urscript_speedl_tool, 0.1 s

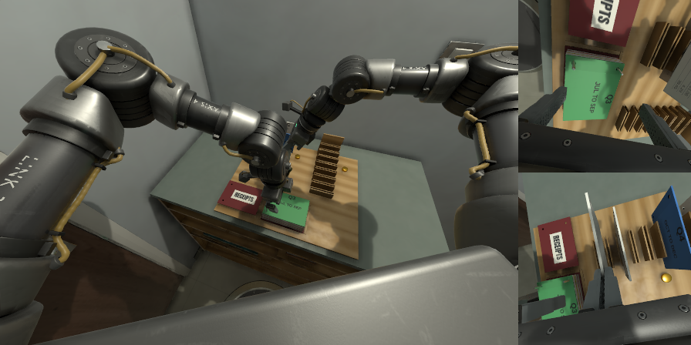R 92 433 458, -42 90 12, 33 3 94, 3. L 69 484 304, 22 95 23, 32 -29 90, 110. Base. Camera 611, 0 78 63, 100 0 0

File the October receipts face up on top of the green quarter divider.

speedl(in_tool([-0.083, -0.083, -0.049, 0.62, -0.02, 0.29]), a=5) # right
rq_move(255) # right
speedl(in_tool([-0.015, 0.041, -0.077, -0.73, -0.02, 0.09]), a=5) # left
rq_move(0) # left
set_base([0.000, 0.000, 0.00])
